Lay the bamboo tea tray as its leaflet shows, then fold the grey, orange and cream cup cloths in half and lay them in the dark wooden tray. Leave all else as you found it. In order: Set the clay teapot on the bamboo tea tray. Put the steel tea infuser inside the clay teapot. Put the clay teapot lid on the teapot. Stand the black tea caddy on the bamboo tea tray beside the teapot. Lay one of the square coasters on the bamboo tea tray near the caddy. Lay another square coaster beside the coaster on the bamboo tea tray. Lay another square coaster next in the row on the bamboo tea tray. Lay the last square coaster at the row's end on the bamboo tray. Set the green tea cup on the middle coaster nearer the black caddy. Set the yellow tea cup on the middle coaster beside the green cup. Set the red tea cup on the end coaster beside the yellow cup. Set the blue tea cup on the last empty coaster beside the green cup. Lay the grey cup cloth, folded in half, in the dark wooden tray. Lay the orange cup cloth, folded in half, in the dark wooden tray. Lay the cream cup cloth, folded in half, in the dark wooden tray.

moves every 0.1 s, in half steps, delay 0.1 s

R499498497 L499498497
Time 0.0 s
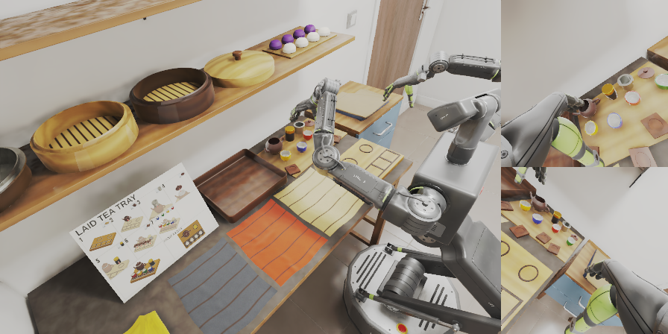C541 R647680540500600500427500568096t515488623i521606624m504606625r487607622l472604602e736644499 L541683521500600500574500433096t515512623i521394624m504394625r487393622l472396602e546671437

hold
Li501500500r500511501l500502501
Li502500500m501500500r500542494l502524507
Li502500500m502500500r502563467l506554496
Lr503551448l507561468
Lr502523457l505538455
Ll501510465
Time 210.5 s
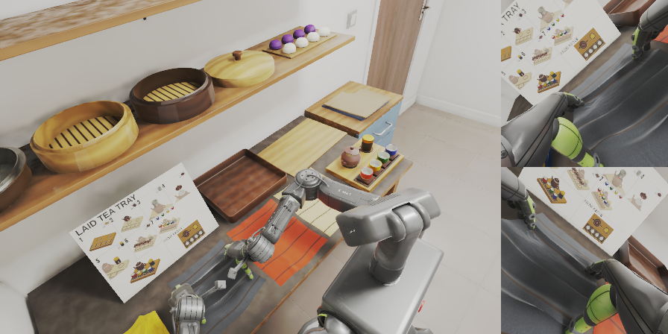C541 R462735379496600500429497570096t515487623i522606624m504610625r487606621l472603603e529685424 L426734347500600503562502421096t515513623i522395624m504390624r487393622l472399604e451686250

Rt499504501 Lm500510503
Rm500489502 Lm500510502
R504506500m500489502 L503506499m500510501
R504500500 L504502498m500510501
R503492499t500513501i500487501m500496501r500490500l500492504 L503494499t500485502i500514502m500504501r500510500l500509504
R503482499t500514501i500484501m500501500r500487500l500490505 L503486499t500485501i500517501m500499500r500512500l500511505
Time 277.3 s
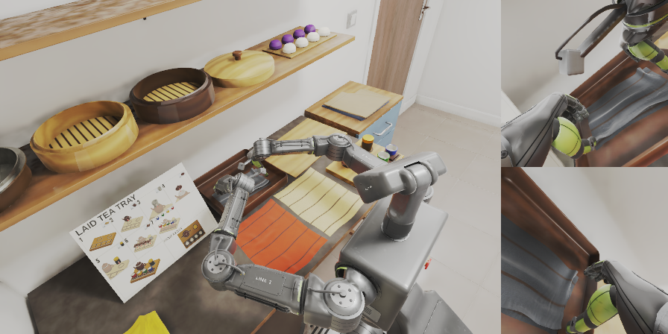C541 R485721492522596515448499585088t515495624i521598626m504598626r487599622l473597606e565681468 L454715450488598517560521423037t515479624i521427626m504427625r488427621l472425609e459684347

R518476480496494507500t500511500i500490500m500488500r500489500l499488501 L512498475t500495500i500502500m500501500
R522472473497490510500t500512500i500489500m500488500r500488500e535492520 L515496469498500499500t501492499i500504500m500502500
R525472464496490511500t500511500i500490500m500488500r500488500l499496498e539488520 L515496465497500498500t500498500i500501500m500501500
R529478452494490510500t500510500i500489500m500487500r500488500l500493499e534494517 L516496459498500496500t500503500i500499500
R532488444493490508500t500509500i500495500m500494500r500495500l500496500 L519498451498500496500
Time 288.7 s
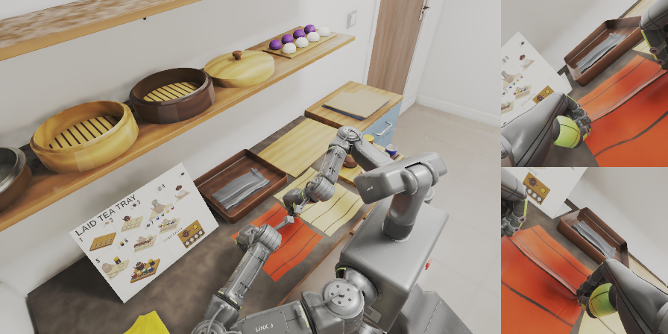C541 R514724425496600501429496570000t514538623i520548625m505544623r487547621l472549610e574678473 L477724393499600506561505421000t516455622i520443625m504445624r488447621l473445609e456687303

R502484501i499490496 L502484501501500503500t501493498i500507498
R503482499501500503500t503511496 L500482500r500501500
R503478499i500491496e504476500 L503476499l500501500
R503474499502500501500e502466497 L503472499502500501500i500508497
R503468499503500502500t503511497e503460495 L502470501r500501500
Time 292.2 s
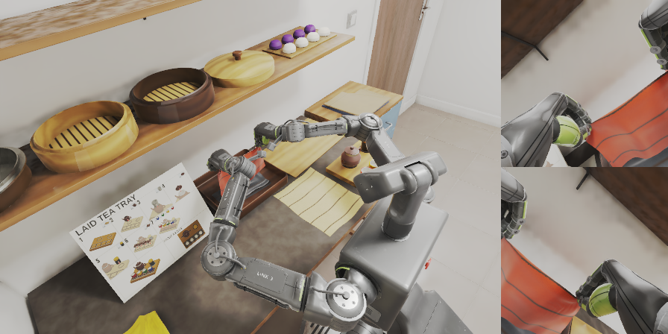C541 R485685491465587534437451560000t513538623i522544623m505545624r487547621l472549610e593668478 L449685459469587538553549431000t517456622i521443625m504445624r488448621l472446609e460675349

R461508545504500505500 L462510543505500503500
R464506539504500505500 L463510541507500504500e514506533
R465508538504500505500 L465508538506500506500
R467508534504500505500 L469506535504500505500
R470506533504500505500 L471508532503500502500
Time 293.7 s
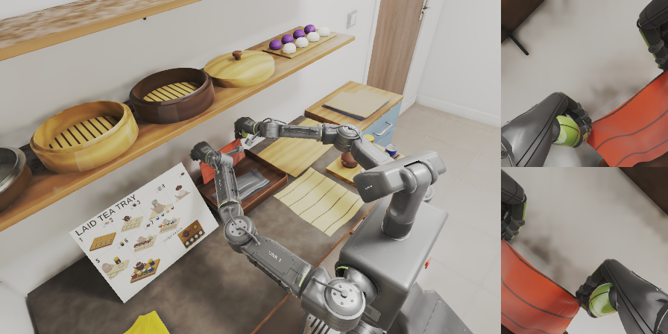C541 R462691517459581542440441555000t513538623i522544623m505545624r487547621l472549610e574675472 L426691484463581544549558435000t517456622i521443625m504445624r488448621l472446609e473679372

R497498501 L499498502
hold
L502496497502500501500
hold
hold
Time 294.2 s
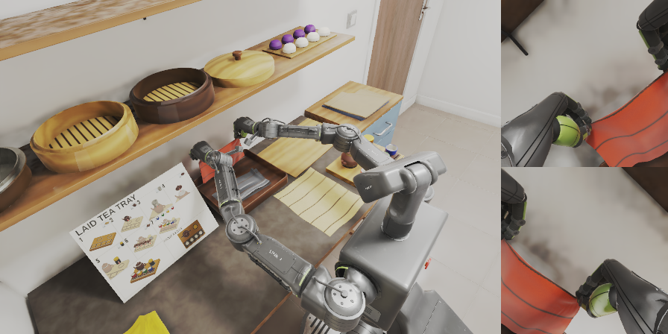C541 R462691518459581542441441555000t513538623i522544623m505545624r487547621l472549610e573674472 L426691485462581545548559435000t517456622i521443625m504445624r488448621l472446609e475679373

hold
hold
hold
R500496496 L501498494
hold
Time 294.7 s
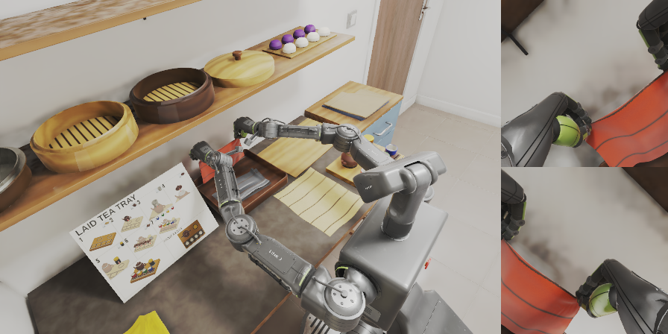C541 R462691518459581542441441555000t513538623i522544623m505545624r487547621l472549610e573674472 L426692485462581545549559435000t517456622i521443625m504445624r488448621l472446609e474679373

hold
L500496496
hold
hold
L502498497
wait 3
R503500495 L503500495
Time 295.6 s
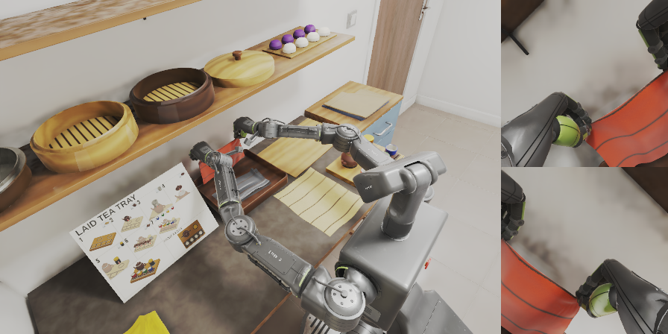C541 R462691518459581542441441555000t513538623i522544623m505545624r487547621l472549610e573674472 L426692484462581545549559435000t517456622i521443625m504445624r488448621l472446609e474679373

R505504491 L505504491498500499500
R508508491498500499500 L509508489
R509510489 L511510488
R511512485498500499500 L511514485498500499500
R513516485498500499500 L512516484498500496500e489502487
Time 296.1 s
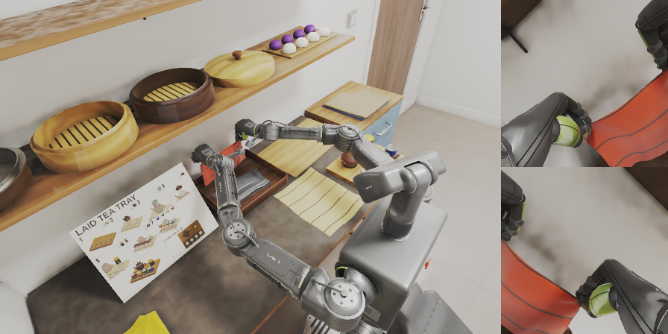C541 R463694516459581541440442555000t513538623i522544623m505545624r487547621l472549610e574675473 L427694482463582544549558435000t517456622i521443625m504445624r488448621l472446609e472681370

R516520484497500498500 L515518481498500496500
R516522479496500495500 L516518479497500498500
R517520478496500495500 L519520479497500498500
R519520479498500496500 L519522479496500495500
R519520479498500496500 L519520479496500495500
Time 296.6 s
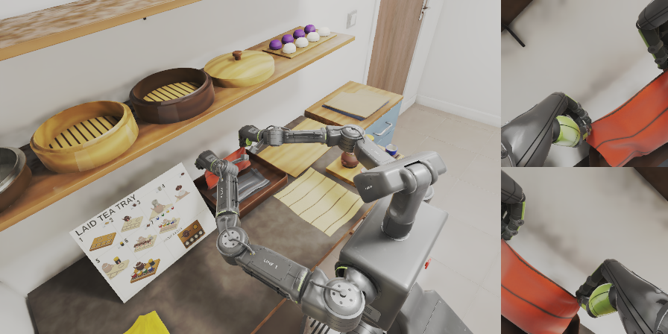C541 R467700511461584538439445557000t513538623i522544623m505545624r487547621l472549610e578678475 L432700478465584542550554433000t517456622i521443625m504445624r488448621l472446609e468683365

R519520479496500495500 L519520479498500496500
R520522477496500495500 L520520477496500495500
R520522477496500495500 L520520477496500495500
R519520479495500497500e511500504 L520518477495500497500
R517518478495500497500 L517520478495500497500
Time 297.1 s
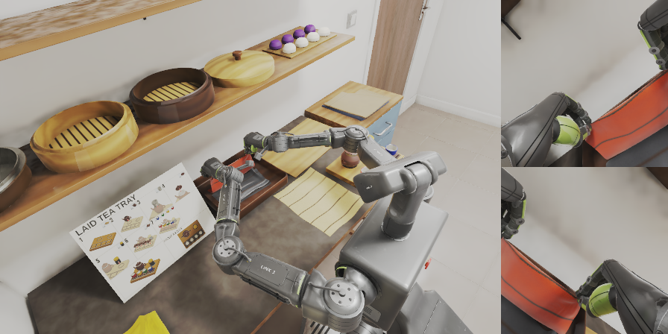C541 R473706505464586535437450559000t513538623i522544623m505545624r487547621l472549610e583680476 L437706472468587539553550431000t517456622i521443625m504445624r488448621l472446609e465686360

R519520479496500495500 L517522478496500495500
R519522479496500495500 L520522477498500496500e492504486
R519520479496500495500 L520520477498500496500
R520520477496500495500 L517518478496500495500
R520520477498500496500 L519518479496500495500
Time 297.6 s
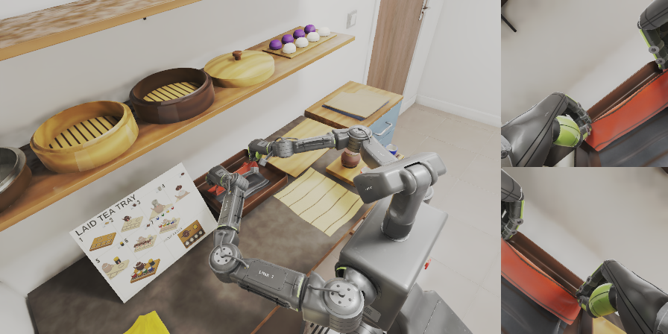C541 R478713500467589532435455561000t513538623i522544623m505545624r487547621l472549610e587681478 L442713466471589535554546430000t517455622i521443625m504445624r488448621l472446609e462688355

R519520479498500496500 L519520479495500497500
R519520479496500495500 L519522479495500497500
R519520479496500495500 L520522477496500495500
R519520479495500497500 L520520477496500495500
R519520479495500497500e510500503 L517518478495500497500
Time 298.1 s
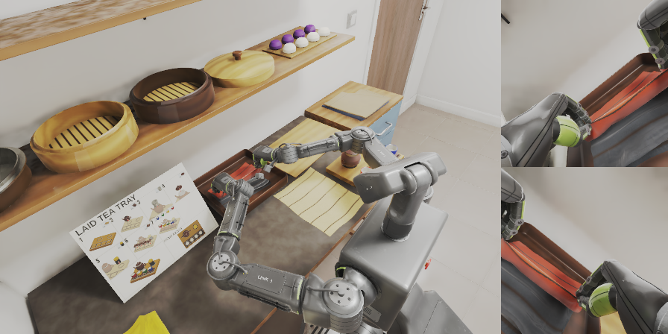C541 R483719494471591529434459563000t513538623i522544623m505545624r487547621l472549610e590683478 L447719460475591532556541428000t517455622i521443625m504445624r488448621l472446609e461691351

R519520479496500495500 L518520480495500497500
R518518480498500496500 L518520480498500496500
R515520481498500496500 L516518479498500496500
R514514483498500496500 L514514483497500498500
R513512485497500498500 L512512486497500498500
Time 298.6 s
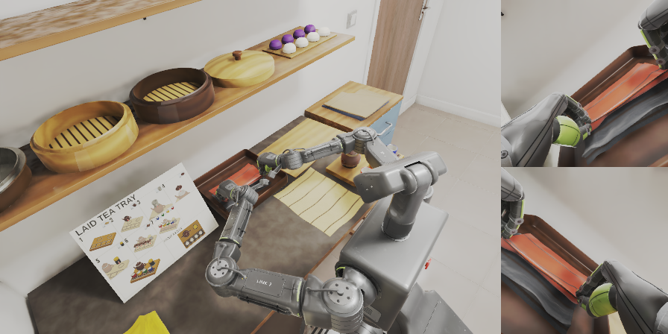C541 R487725489474593526433463564000t513538623i522544623m505545624r487547621l472549610e592685479 L451725455477593528557536426000t517455622i521443625m504445624r488448621l472446609e460693348

R511510488497500498500 L511510488
R508506491 L509506489499500497500
R505504491 L505504491
R503502495 L503502495
hold
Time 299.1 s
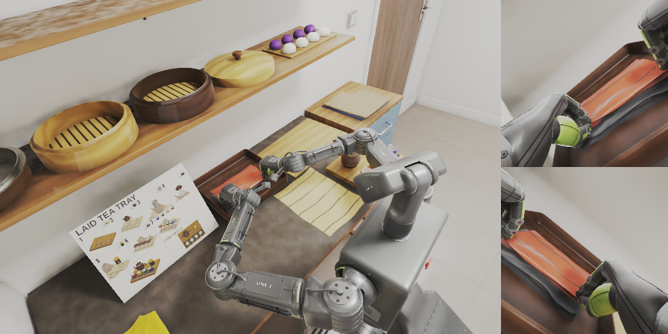C541 R489728486475594524432465565000t513538623i522544623m505545624r487547621l472549610e594686479 L454728453479594527558534426000t517455622i521443625m504445624r488448621l472446609e459695346

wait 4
L500496500
hold
hold
hold
R501498498498500499500t503509497i499497499m500499499r500501501l500501500 L501498498498500499500t500495498i499507498m500501500r500499500
R502498497498500496500t502505499i499504501m500505500r500505501l500505500 L501498498497500498500t499502500i499502499m500498501r500495501l500496500
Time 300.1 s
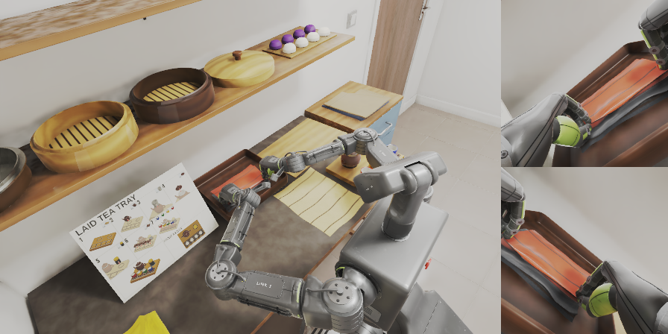C541 R489728486475594524432465565000t513538623i522544623m505545624r487547621l472549610e594686479 L454728453479594527558534426000t517455622i521443625m504445624r488448621l472446609e459695346

R502496497496500495500t502496501i500514502m500512502r500508500l500510500 L501496498496500495500t499510502i500497500m500494501r500491501l500493500
R501496498496500495500t501496501i501513502m500512501r500510500l500512501 L502496497496500495500t499513502i500495500m500492501r500491500l500492500
R501494498496500495500t501490501i501515501m500514500r500514500l500512500 L502496497495500497500t499514502i500492501m500492501r500491500l500492500
R502494497496500495500t500496501i500507500m500506500r500507500l501506499 L502496497496500495500t500508500l500493500
R502494497493500496500t500492500i499510500m500509500r500509500l501507499 L502494497494500494500t500506500i500495500m500495500r500494500l500493500
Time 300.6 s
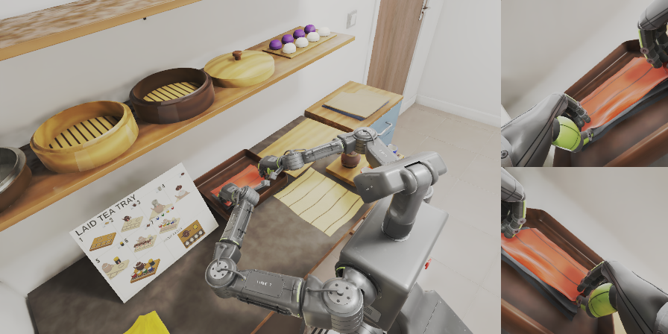C541 R490728486479596520431471566009t515534624i522558626m504559625r487559622l472562610e593685479 L454728453482596523559529425015t515468624i521438625m504438625r488438622l472438609e460694347

R502494497493498496500t500495500i499505499m500504500r500504500l500505500 L502494497494500494500t500504500i500496500m500496500r500496500l500494500
R502492497494498494500t500494500i500507500m500506500r500506500l500507500 L503492499494500494500t500504501i500496500m500496500r500496500
R503492499496500495500t500495500m500504500r500504500l500505500 L503492499496500495500t500503500i500497500m500497500r500497500l500496500
R501492498498500496500i500503500 L501492498497500498500t500502500
R501492498 L502492497497500498500
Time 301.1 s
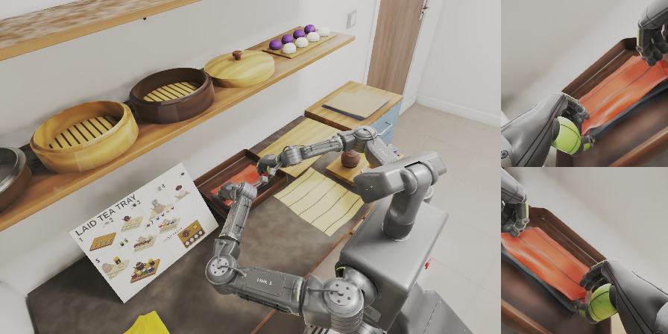C541 R490726486483597514429478567028t515526624i521568625m504568625r487569622l473571609e592683479 L455727452487597518560522423029t515475625i521431626m504431626r488431622l472429609e460692349

R502486497 L502486497e499484502
R502482497 L501482498
R501476498 L499476497
R501472498 L501472498
R501468498e498482499 L501468498
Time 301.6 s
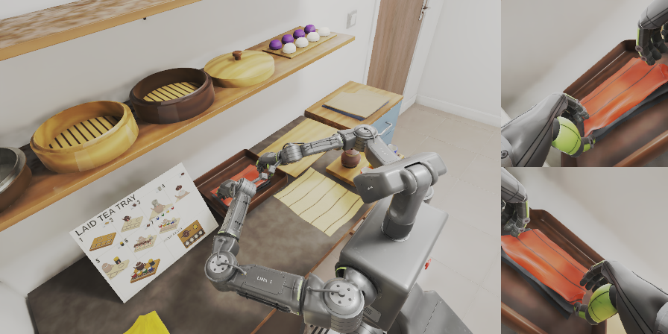C541 R491723485484598514429478567031t515524624i521569625m504570625r487570622l473572609e592682479 L455723452488598516560521423030t515476624i521431626m504430625r488430622l472427609e460688349

R501466498e497476498 L501466498
R501464498 L501466498
R501466498 L501466498
R499470497 L499470497
R499478497 L501478498
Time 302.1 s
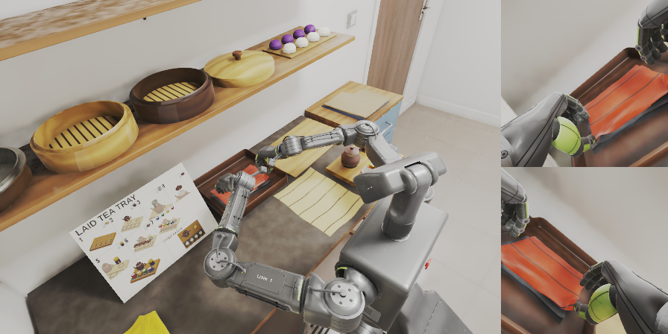C541 R491714485484598514429479567031t515524624i521569625m504570625r487570622l473572609e592677479 L455714452488598517560521423030t515476624i521431626m504430625r488430622l472427609e460684350

R501486498 L501486498
hold
hold
hold
B498496500
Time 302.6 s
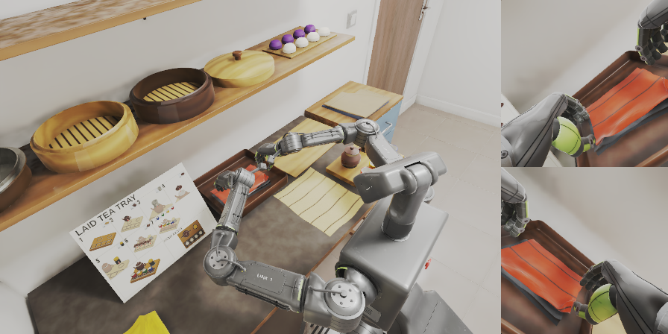C541 R491711485484598514429479567031t515524624i521569625m504570625r487570622l473572609e592675479 L455712452488598517560520423030t515476624i521431626m504430625r488430622l472427609e460683350

B492486500
B484472500
B479461501
B477457501
B479462500
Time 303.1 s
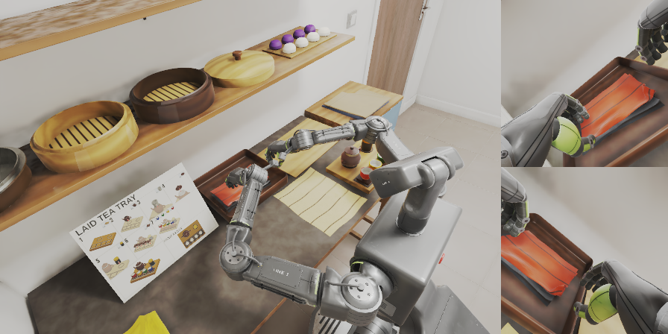C541 R505711490484598514429478567031t515524624i521569625m504570625r487570622l473572609e604675483 L469711456488598517560521423030t515476624i521431626m504430625r488430622l472427609e472683354

B485474500
B494489500
hold
hold
hold
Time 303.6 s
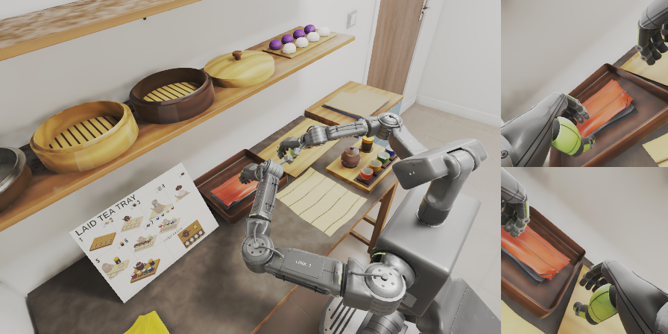C541 R514712493484598514429479567031t515524624i521569625m504570625r487570622l473572609e616675487 L478712460488598517561520423030t515476624i521431626m504430625r488430622l472427609e484683358

hold
hold
hold
hold
R498498496
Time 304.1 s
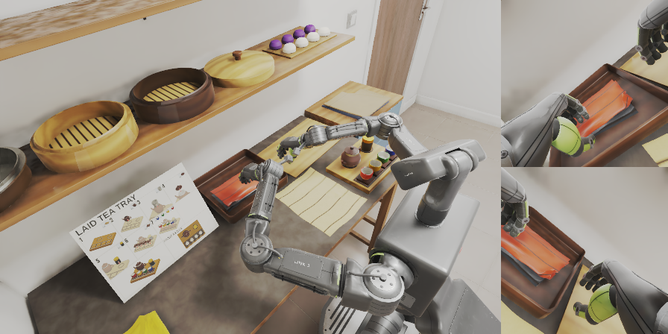C541 R515711494484598514429479567031t515524624i521569625m504570625r487570622l473572609e616675487 L479712460488598517560521423030t515476624i521431626m504430625r488430622l472427609e484683358

hold
hold
R510498494 L510498494
R522498490498500499500 L519498490498500499500
R534498485498500496500 L531498485498500496500
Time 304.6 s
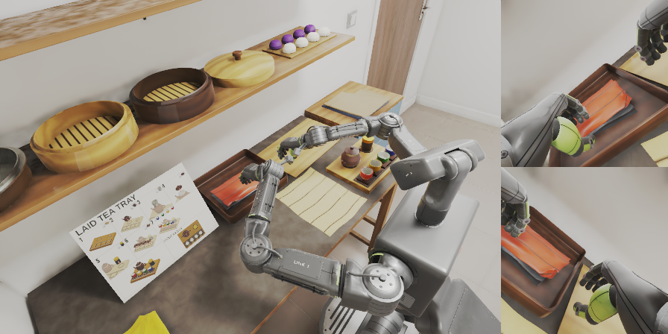C541 R516712493484598514429479567031t515524624i521569625m504570625r487570622l473572609e617675487 L480712460488598516560520423030t515476624i521431626m504430625r488430622l472427609e484683358

R543498481496500495500 L543496481498500496500
R552498477496502495500 L551498476495500497500
R559500473496502495500 L556500474496502495500
R560500474494500494500 L558500475496502495500
R559500473494500494500e543494501 L559500473494500494500e500492504
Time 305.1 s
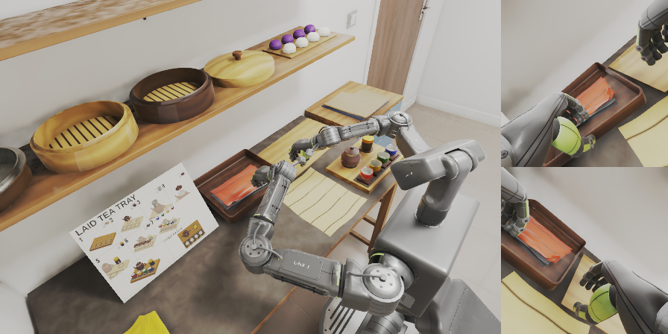C541 R529712487487599510429484569031t515524624i521569625m504570625r487570622l473572609e626676488 L493712454492599513561515422030t515476624i521431626m504430625r488430622l472427609e484683357

R559500473494500494500 L559498473494500494500e504490509
R560500472494502494500 L559500473494502494500e504494509
R560506472494502494500 L558506475494502494500e505500512
R557510473494500494500 L556512474494502494500e504500509
R554518473494500494500 L553520475496502495500e502508508
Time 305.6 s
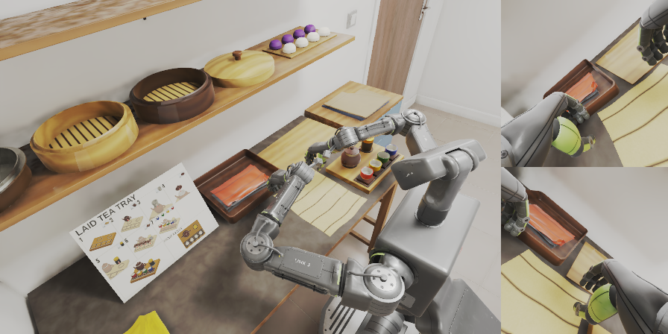C541 R546713480492600505429491570031t515524624i521569625m504570625r487570622l473572609e638675488 L509713447496600508560508421030t515476624i521431626m504430625r488430622l472427609e485682359

R552526472494500494500 L552526474496500495500e502514508
R549532475496500495500 L546532476
R543542476 L542540475497500498500
R535540479499500497500 L536538481
R529538482498500496500 L528538484
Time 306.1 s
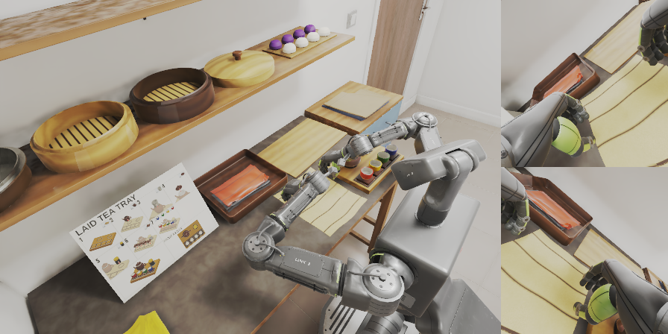C541 R559723473495600501429496570031t515524624i521569625m504570625r487570622l473572609e649679487 L522723441499600505561504420030t515476624i521431626m504430625r488430622l472427609e486685361

R521530487 L520532486499500497500
R513522489 L513522489
R507512492 L508510493
hold
hold
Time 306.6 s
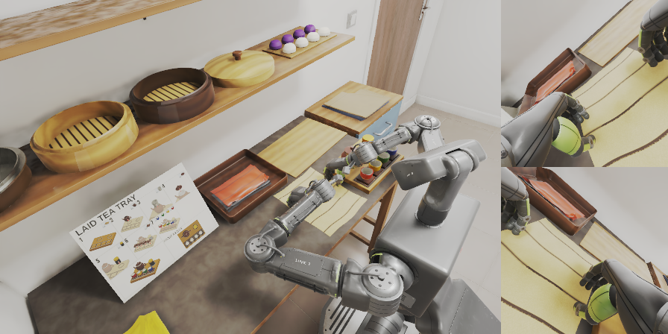C541 R563729471497600500429498570031t515524624i521569625m504570625r487570622l473572609e653682486 L527729438500600504561503420030t515476624i521431626m504430625r488430622l472427609e486690362

R501496498
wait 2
R499498497 L499498497
R499504497 L499504497
R499512497 L499512497
R499516497 L501516498
R501514498 L501514498
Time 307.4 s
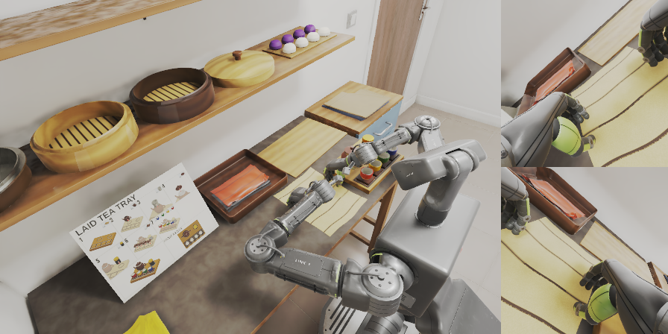C541 R563731471497600500429498570031t515524624i521569625m504570625r487570622l473572609e653682486 L527731438500600504561503420030t515476624i521431626m504430625r488430622l472427609e486691362

R501514498 L501514498
R499512497 L499514497
R499510497 L499512497
R499508497 L499510497
hold
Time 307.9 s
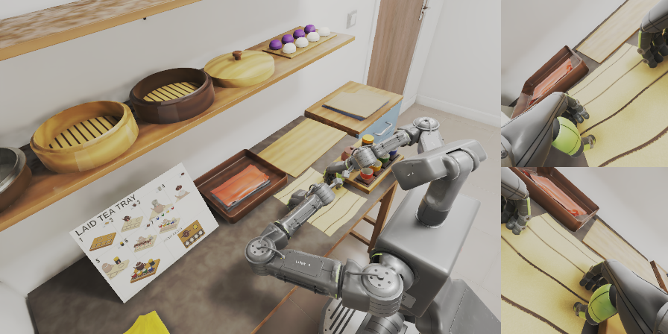C541 R563734471496600500429497570031t514524624i521569625m504570625r487570622l473572609e653684486 L527734439500600505560503420030t515476624i521431626m504430625r488430622l472427609e487693362

L498508499
Rt502500501
R500506500 L498506499t501501501
Rm499500500
Rt502499500 Lt501502501
Rt502499500
Lt502502500
R499504497m501500500
hold
L499506497
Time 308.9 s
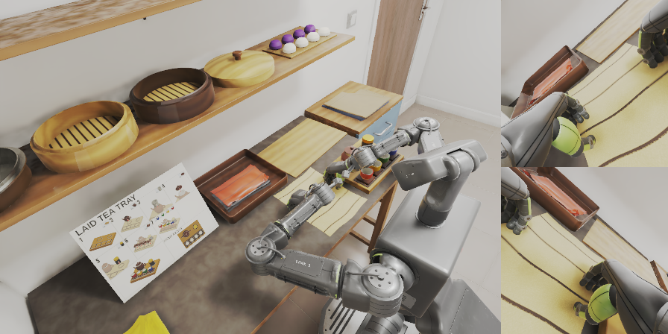C541 R563734471497600500429498570031t514524624i521569625m504570625r487570622l473572609e653684486 L527734439501600504560503420031t514476624i521431626m504430625r488430622l472427609e487693362

Rt503499501
Rt502504500i500496500m500496500r500495500l500495500 Lt501497501i500506500m500505500r500505500l500505500
Rt501504500 L499506497498500499500t501496500
Rt501505500i500496500m500496500r500494500l500495500 Lt501495500i500506500m500505500r500505500l500505500
Rt501505500i500496500m500496500r500494500l500495500 L498504499t501494500i500506500m500506500r500506500l500505500
Rt501505500i500496500m500496500r500494500l500495500 Li500506500l500505500
Rt501501500i500496500m500495500r500494500l500495500 L497506498t501494500i500506500m500506500r500506500l500505500
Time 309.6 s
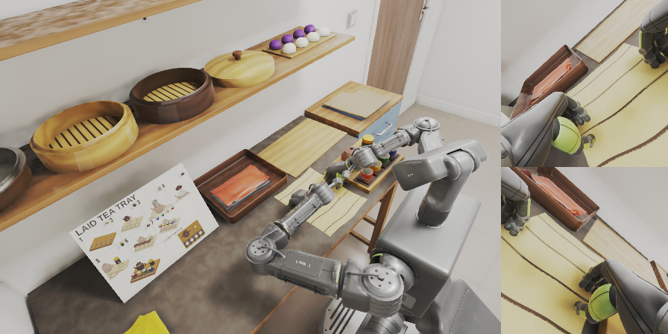C541 R564734470497600500429498570024t514525625i521565625m504565625r487563622l472566609e653684486 L527734438501600503560502420022t514474625i521438626m504436626r488436622l472433609e487693362

Ri500496500m500495500r500494500l500495500 Lt501498499i500507499m500506499r500506500l500505500
Ri500496500m500495500r500494500l500495500 Li500507499m500506499r500506500l500505500
R499504502i500496500m500495500r500494500l500495500 Li500506499m500506499r500506500l500505500
Ri500495500m500495500r500494500l500495500 L498504499i500505500m500505500r500506500l501505500
Ri500495500m500495500r500494500l500495500 L498504499i500504500m500505500r500506500l501505500
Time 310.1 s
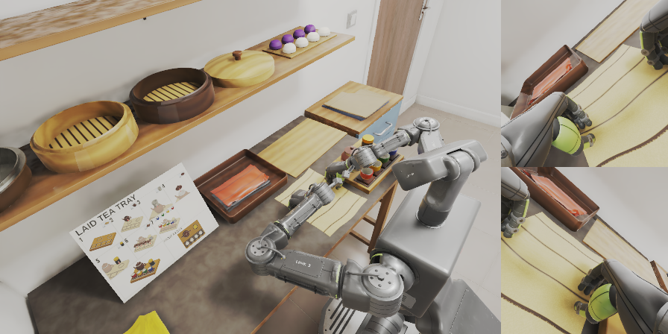C541 R563734470497600500429498570018t514525625i521558625m504557625r487554622l472558609e653684486 L527734438501600503560502420013t515474624i521448625m504444625r488446622l472442609e487693362

Ri500495500m500495500r500495500l500495500 Li500504499m500505500r500506499l500505500
Ri500495500m500495500l500495500 L499506497t500496500i500501500m500501500l500506500
Ri500495500m500495500l501496500 Lt500490498i500503499m500502499l500505500
Ri500495499m500495500 Lt501483496i499506498m500503498
Rt501509499i500498499m500499499 Lt501479494i499509496m500505498
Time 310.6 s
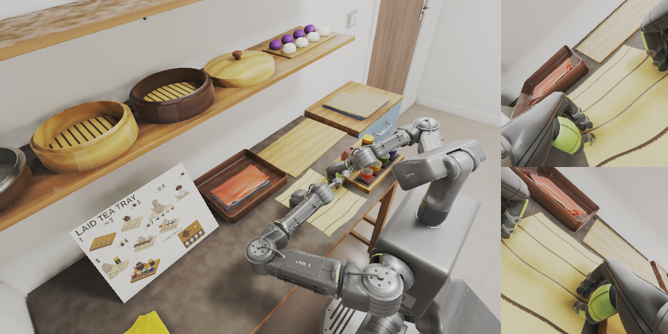C541 R563734471497600500429498570011t514524625i521551626m504550626r487547622l472550609e653684486 L527734439501600504560502420008t515473625i521452625m504447625r487453621l472450609e487693362

Rt502516497i499495498m500498498 Lt501483495i499509496m501505498
Rt502523494i499493497m500497497
R498504499t502520494i499493497m500496498
L498506496t500486496
R499502497i499493497m500498500
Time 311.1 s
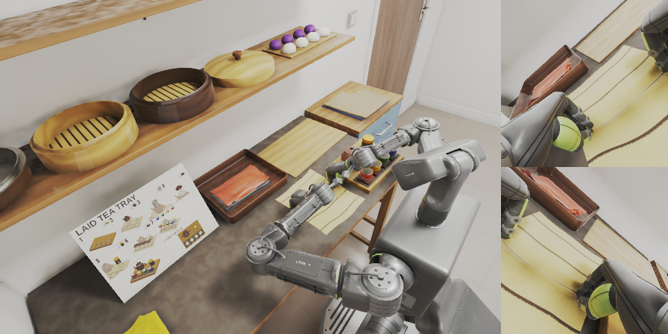C541 R563735471497600500429498570000t515538622i521546624m504546623r487547622l473549609e653684486 L527734439501600504560502420000t516464623i522452625m505452624r488453621l472451609e487693362

L498504496499500502500
R500504500 Lm500503499
Rt502511497m500498500 L497506498502500501500
Lt500486495
R501506498t502512496i500492497 L498506496
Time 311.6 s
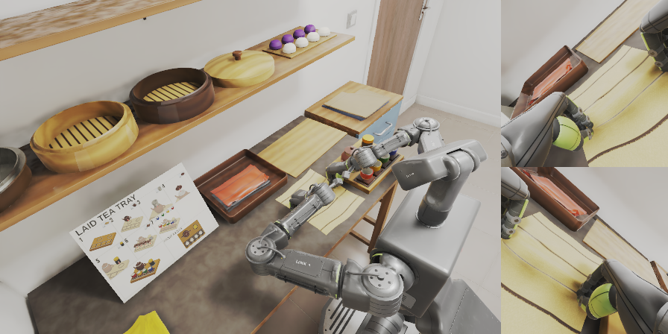C541 R563735471496600500429497570000t514538622i520547624m504545623r487547622l473549609e653684486 L527734439500600504560503420000t516464623i522452625m505452624r488453621l472451609e487693362

R501506498502500501500t502513496
Ri500491496m500497499 L497506498499500502500
Ri499491496
Rt502514495 L497506498501500503500
R500504500
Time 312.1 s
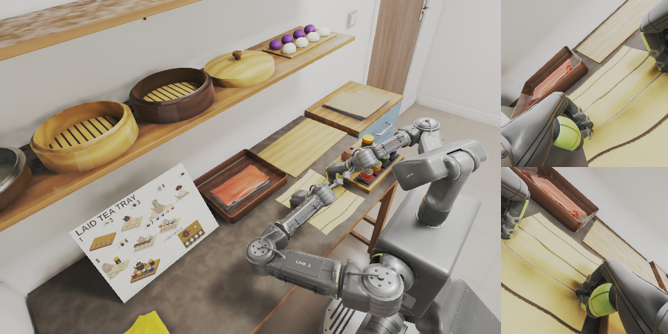C541 R563735470495600501429496570000t514539623i522546624m504544624r487547622l473549609e653684486 L527734439500600505560504420000t516464623i522452625m505452624r488453621l472451609e487694362

R500504500500502500500
L497506498
hold
hold
R500500500 L497502498
R500496500 L497496498
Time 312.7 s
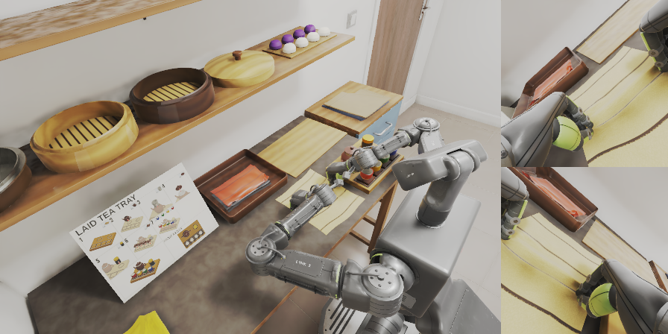C541 R563735470495600501429496571000t514539623i522546624m504544624r487547622l473549609e653684486 L527734439499600505560505420000t516464623i522452625m505452624r488453621l472451609e487694362

R500490500 L497490498
R499482497 L499484497
R500476496 L499478497i498510496m500503499
R500474496 L501476498
R501478498 L501480498t501487495m500504499
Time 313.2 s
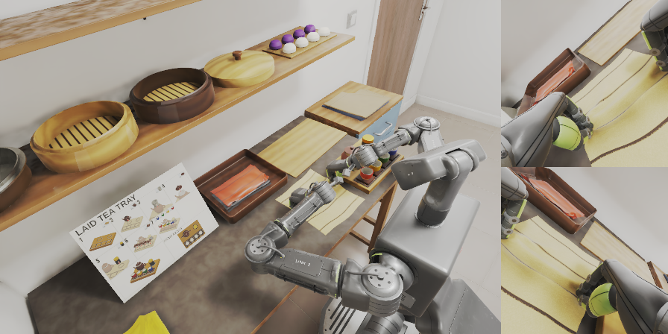C541 R563731471495600501429496571000t514540623i522546624m503544624r487547622l473549609e653683486 L526731439499600505560505420000t516462623i522454624m504452624r488453621l472451609e487692362

Ri498492497m501500499r500502500l500501500
Ri498495497m501501499r500504500l500504500 L499496497
Rm501501499
Rt503511496i500499499m500501499r500504500l499504500 Lm500504498
Rt502500499i501507501m500510501r500509500l498509501
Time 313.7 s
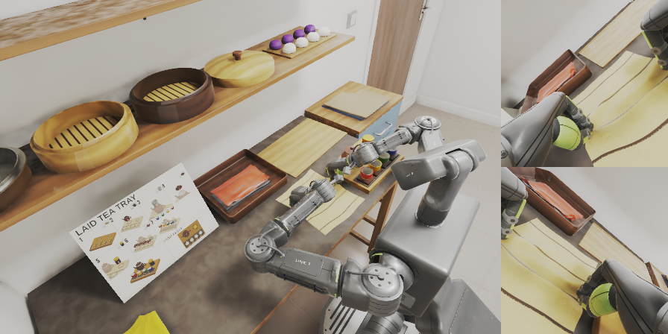C541 R563729471495600501429496571000t514540623i520547624m504547624r487551622l473553609e653682486 L527729439499600505560505420000t516462623i522454624m504452625r488453621l472451609e487691363

R500498496t501487501i501518502m500515502r500518501l499512501
Rt500482502i501519501m500518502r501513500l500515500
R498500495498500499500t500484502i500519500m500515501r501512499
R498500495i500511499m500510500r500506499l501508499
R498498495l501505499
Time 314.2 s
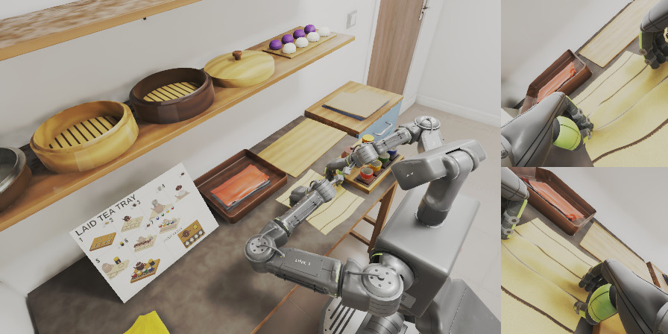C541 R563729470496600500429497571030t514523624i522568626m504568626r488569622l472570610e653683486 L527729439499600505560505420000t516462623i522454624m504452625r488453621l472451609e487691363

R501498494501500498500t501500500
R501500494
R498500495498498499500
L501498498
hold
